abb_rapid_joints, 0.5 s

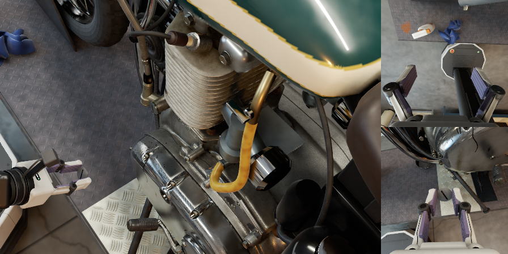R joints 107 89 127 -49 52 -46, 334 -470 790, 80 -3 -61, -10 -99 -8, 28. L joints 145 0 130 -1 -15 1, 425 248 988, 0 0 -100, 0 -100 0, 96. Torso joints 697. Camera 212 -889 1719, 35 35 -87, 80 -60 8
T_ROB_R: MoveAbsJ [106.8,89.3,127.0,-48.6,51.5,-45.9], vmax, fine, tool0;
T_ROB_R: g_MoveTo 28.4;
T_ROB_L: MoveAbsJ [145.1,0.4,129.6,-1.5,-15.5,1.2], vmax, fine, tool0;
T_ROB_L: g_MoveTo 96.0;
Set_torso [696.7];

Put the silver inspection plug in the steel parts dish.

T_ROB_R: MoveAbsJ [95.7,67.0,129.7,-42.4,65.6,-31.1], vmax, fine, tool0;
T_ROB_R: g_MoveTo 17.7;
T_ROB_L: MoveAbsJ [145.2,0.4,129.8,-1.4,-15.3,1.1], vmax, fine, tool0;
